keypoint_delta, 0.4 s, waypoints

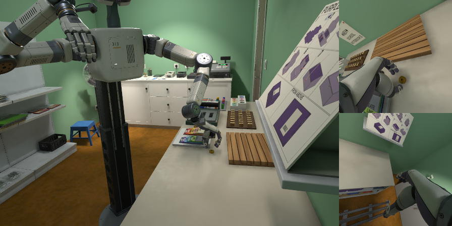R -282 35 775, 0 100 0, 64 0 -77, 96, tips 15 -12 123, 21 106 124, 4 106 125, -13 107 122, -28 104 102. L 195 516 1073, 0 100 0, -97 0 -25, 39, tips 15 -20 124, 24 -74 125, 6 -74 125, -10 -40 67, -21 -39 60. Base. Camera 559, -1 29 96, 100 5 0

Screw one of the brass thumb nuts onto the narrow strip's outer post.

R500500501 L500504500496500499504500501t500500500i500500500m500500500r500500500l500500500 B500500500
